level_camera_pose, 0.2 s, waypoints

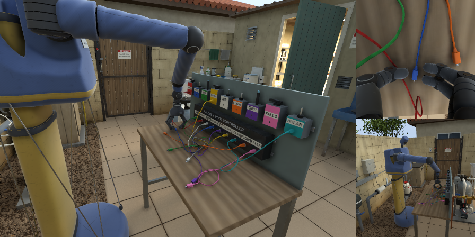R -1 528 1270, 0 100 0, -95 0 -30, 31, tips 0 -28 158, 15 26 160, -15 26 160. Base. Camera 550, 1 33 94, 100 -2 0
R500632567500600500405500470031t500500500i500500500m500500500 B500500500

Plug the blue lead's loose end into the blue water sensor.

R500635568500600500403500476021t500505500i500495500m500495500
